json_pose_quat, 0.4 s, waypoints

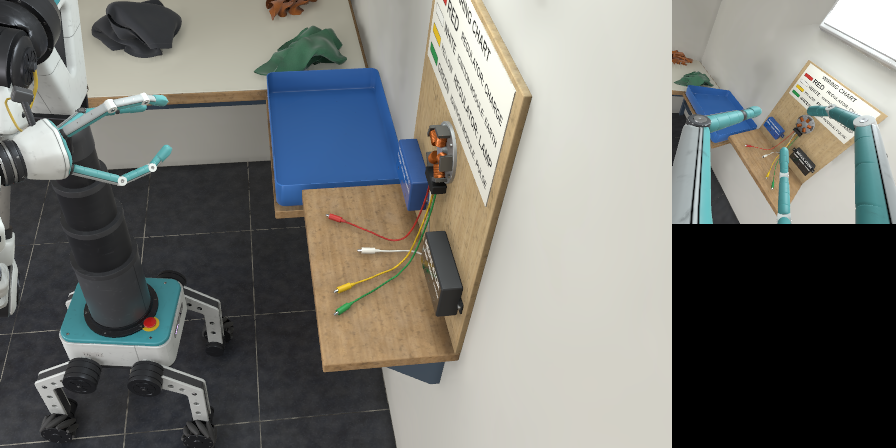R 295 -299 1284, 75 65 -13, 66 -74 9, 80, tips 0 -46 200, 40 23 200, -40 23 200. Base. Camera 582 -1136 1944, 0 69 -72, 100 4 3
{"arm": {"position": [0.295, -0.299, 1.284], "rotation": [0.202, -0.691, -0.296, -0.628], "gripper": 0.080, "thumb": [0.000, -0.046, 0.200], "index": [0.040, 0.023, 0.200], "middle": [-0.040, 0.023, 0.200]}, "base": [0.000, 0.000, 0.000]}

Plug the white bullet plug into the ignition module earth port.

{"arm": {"position": [0.295, -0.300, 1.284], "index": [0.040, 0.023, 0.199], "middle": [-0.040, 0.023, 0.199]}, "base": [-0.022, 0.037, 0.000]}
